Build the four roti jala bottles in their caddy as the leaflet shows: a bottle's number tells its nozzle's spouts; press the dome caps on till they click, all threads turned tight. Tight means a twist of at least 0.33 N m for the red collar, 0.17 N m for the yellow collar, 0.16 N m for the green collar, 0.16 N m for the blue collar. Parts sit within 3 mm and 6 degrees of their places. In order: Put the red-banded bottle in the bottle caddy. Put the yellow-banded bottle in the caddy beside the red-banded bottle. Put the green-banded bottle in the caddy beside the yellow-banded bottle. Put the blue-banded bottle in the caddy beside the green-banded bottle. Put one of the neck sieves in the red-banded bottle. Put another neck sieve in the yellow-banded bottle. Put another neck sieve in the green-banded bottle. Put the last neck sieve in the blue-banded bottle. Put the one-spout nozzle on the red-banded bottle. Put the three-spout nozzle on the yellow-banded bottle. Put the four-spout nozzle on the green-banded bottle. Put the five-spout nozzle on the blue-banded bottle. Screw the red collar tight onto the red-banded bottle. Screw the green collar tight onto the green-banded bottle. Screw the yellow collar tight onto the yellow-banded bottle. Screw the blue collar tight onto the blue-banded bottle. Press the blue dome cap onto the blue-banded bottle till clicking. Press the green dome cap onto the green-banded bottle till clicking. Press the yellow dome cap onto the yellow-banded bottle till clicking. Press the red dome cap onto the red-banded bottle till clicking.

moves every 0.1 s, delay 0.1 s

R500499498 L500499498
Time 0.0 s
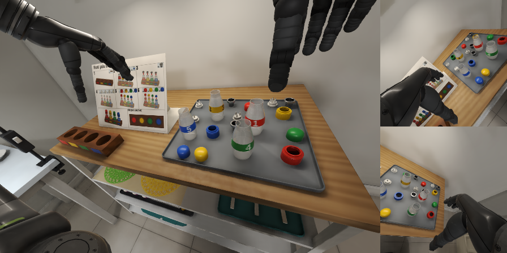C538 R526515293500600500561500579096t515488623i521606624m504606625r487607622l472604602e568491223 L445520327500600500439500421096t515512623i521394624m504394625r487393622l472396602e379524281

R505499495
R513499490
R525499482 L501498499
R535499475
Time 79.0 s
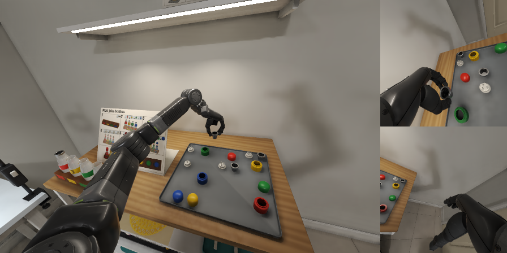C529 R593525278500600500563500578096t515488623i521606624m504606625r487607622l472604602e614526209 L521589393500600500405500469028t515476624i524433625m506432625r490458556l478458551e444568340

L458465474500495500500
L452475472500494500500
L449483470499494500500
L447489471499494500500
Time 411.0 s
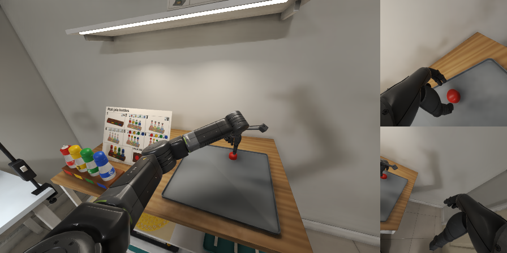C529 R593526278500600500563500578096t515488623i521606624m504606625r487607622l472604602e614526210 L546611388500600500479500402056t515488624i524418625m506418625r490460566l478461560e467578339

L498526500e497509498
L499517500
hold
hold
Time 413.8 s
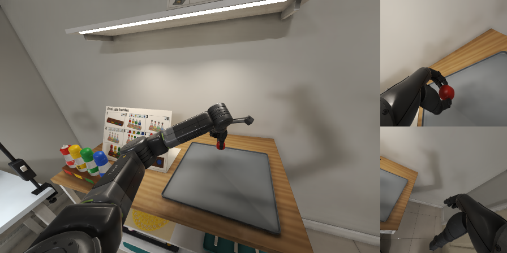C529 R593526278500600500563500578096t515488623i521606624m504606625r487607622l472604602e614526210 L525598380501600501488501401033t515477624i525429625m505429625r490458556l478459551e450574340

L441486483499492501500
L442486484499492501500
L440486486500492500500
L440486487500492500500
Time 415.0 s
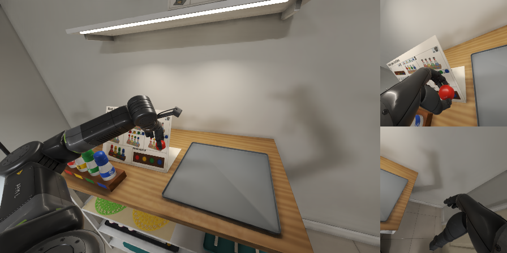C529 R593526279500600500563500578096t515488623i521606624m504606625r487607622l472604602e615526210 L458584368500600501521501402033t515477624i525429625m505429625r490458556l478459551e395557314

L439488500500492500500
L439489501500491500500e476483456
L440489503500491501500e482488462
L439489504500491500500e485491464
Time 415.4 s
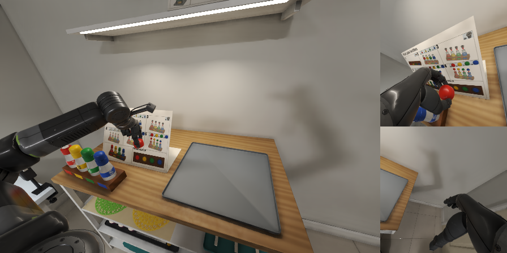C529 R593526279500600500563500578096t515488623i521606624m504606625r487607622l472604602e615526210 L435580368501600500531500405033t515477624i525429625m505429625r490458556l478459551e384549297

L440490506500492500500t502468489m501517494r500499499l500499500e489493469
L441490507500492500500
L441490507500492501500
L440490507501491501500
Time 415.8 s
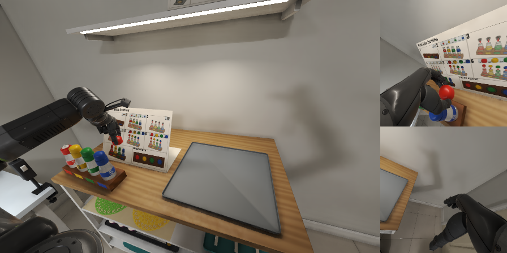C529 R593525278500600500563500578096t515488623i521606624m504606625r487607622l472604602e615526210 L411576371501600500541499409033t514477624i525430625m507429625r490457556l478458551e379546285

L440490508501491501500
L441491508500492501500
L442491508500492500500
L441490508500492500500t505468489
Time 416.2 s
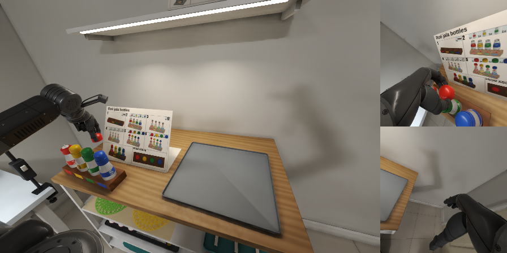C529 R593525278500600500563500578096t515488623i521606624m504606625r487607622l472604602e615526210 L388573374500600500551500414033t513477624i525430625m507429625r490457556l478458551e378544280

L441490508501491501500
L441490508500491501500
L440491508500492501500
L441491508500492501500
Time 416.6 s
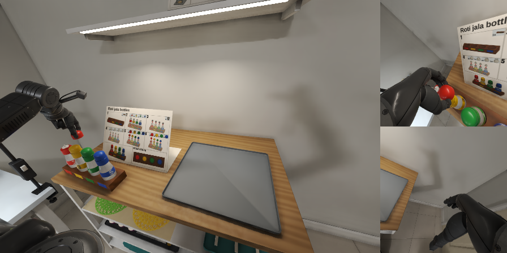C529 R593525278500600500563500578096t515488623i521606624m504606625r487607622l472604602e615526210 L365570377501600500560499420033t514477624i525430625m507429625r490457556l478458551e378543281

L445499508501492501500
L453514507501493501500
L468525505501495501500t506468489
L484527502
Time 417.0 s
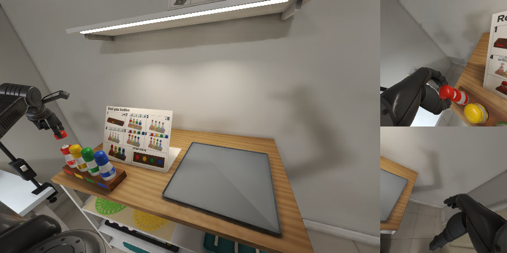C529 R593525278500600500563500578096t515488623i521606624m504606625r487607622l472604602e615526210 L345572379501600500568500426033t514477624i525430625m507429625r490457556l478458551e380544287

L496520501
L501510500
hold
hold
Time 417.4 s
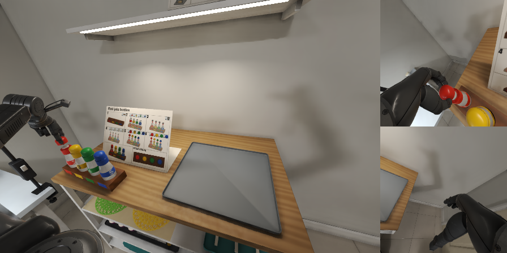C529 R594525278500600500563500578096t515488623i521606624m504606625r487607622l472604602e615526210 L342579379500600501569500427033t516477624i525430625m507429625r490457556l478458551e380547287

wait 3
L502498500
L503498500
hold
L502499500
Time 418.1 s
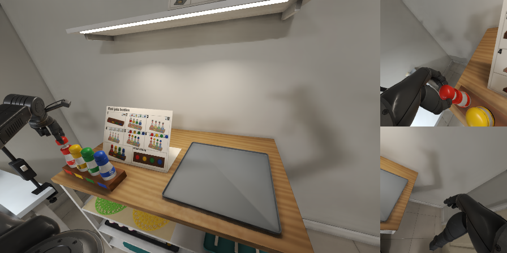C529 R593525278500600500563500578096t515488623i521606624m504606625r487607622l472604602e615526210 L342579380500600501569501427033t516477624i525430625m507429625r490457556l478458551e380547287

hold
hold
L502503497505500506500
L504508494510500511500
L506512492514500513500e488505463
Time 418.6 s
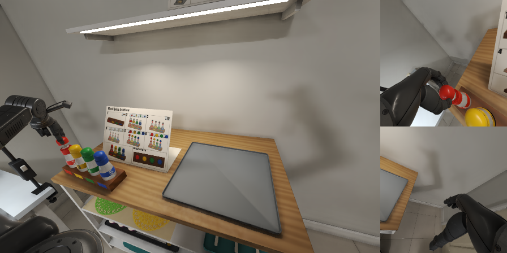C529 R593525278500600500563500578096t515488623i521606624m504606625r487607622l472604602e615526209 L342580379495600504569506428033t516477624i525430625m507429625r490457556l478458551e379547285

L507512493513500511500e492505469
L505509496509500507500
L502506499
L499502503
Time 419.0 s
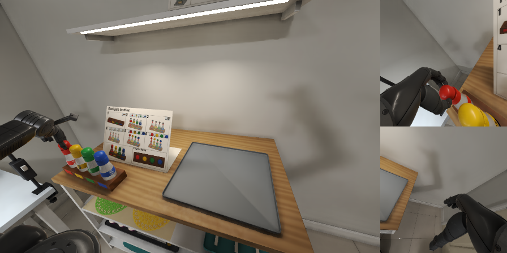C529 R593525278500600500563500578096t515488623i521606624m504606625r487607622l472604602e615526210 L344584378482597518567525430033t516477624i525430625m507429625r490457556l478458551e376548274

L497500506499501499500
L496499505496500497500
L497500504492500494500
L498501503489500491500
